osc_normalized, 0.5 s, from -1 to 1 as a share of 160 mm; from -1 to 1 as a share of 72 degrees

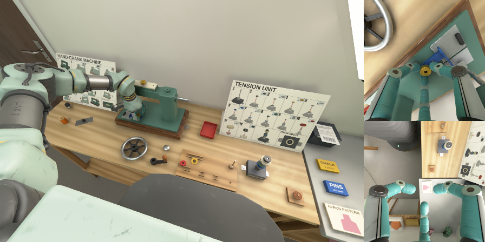R 304 -349 397, 0 0 -100, 86 -51 0, 40, tips 0 -28 133, 24 14 133, -24 14 133. L 545 400 84, 11 3 -99, 22 98 5, 21, tips 0 21 146, 13 -10 146, -17 -9 146. Base. Head 16 51. Camera 99 20 686, 61 17 -77, 27 -96 0

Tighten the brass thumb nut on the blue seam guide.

[0.003, -0.001, -0.001, 0.000, 0.000, 0.000, 0.43, 0.000, 0.000, 0.000, 0.000, 0.000, 0.000, 0.000, 0.000, 0.000, 0.001, -0.002, -0.002, -0.093, -0.025, 0.662, 0.64, 0.000, 0.011, 0.001, 0.017, -0.009, 0.004, -0.014, -0.005, 0.000, 0.000, 0.000, 0.000, 0.000, 0.000]
